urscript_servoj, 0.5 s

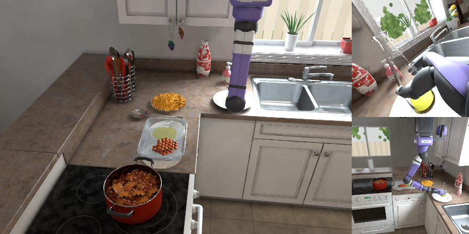R joints 9 -36 106 0 12 71, 337 -14 107, 83 45 -31, 52 -84 16, 52, tips 25 7 124, 19 74 124, 3 74 124, -13 75 119, -28 70 108. Torso joints 566. Base. Camera -1449 184 1032, 83 9 -55, 11 -99 0
servoj([0.1488, -0.6287, 1.8430, -0.0020, 0.2038, 1.2413])
rq_move(114)
set_thumb([0.025, 0.007, 0.124])
set_index([0.019, 0.074, 0.124])
set_middle([0.003, 0.074, 0.124])
set_ring([-0.013, 0.075, 0.119])
set_little([-0.028, 0.070, 0.108])
set_torso([0.566])
set_base([0.000, 0.000, 0.0000])

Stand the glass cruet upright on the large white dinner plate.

servoj([0.0824, -0.6287, 1.8419, 0.0741, 0.1980, 1.2713])
rq_move(155)
set_thumb([0.020, 0.054, 0.108])
set_index([0.020, 0.040, 0.115])
set_middle([0.005, 0.055, 0.118])
set_ring([-0.012, 0.070, 0.119])
set_little([-0.028, 0.067, 0.107])
set_base([0.000, 0.000, 0.0001])
